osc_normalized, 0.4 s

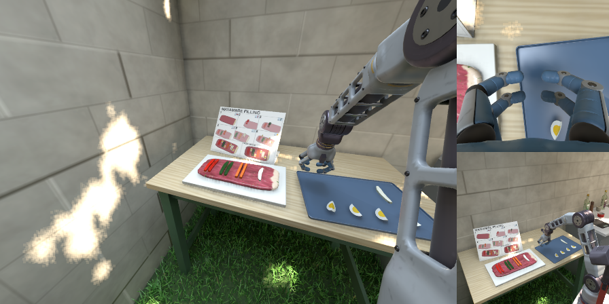R 883 -209 88, 35 -13 -93, -35 -94 -1, 25, tips 18 -20 131, 18 21 131, -18 20 130, -18 -20 131. Base. Camera 333 186 460, 89 -4 -46, -4 -100 0

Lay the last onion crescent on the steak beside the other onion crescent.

[-0.135, -0.549, 0.002, -0.001, -0.002, 0.017, 0.60, 0.000, 0.000, 0.000, 0.000, 0.000, 0.000, 0.000, 0.000, 0.000, 0.000, 0.000, 0.000, 0.000, 0.000, 0.000]
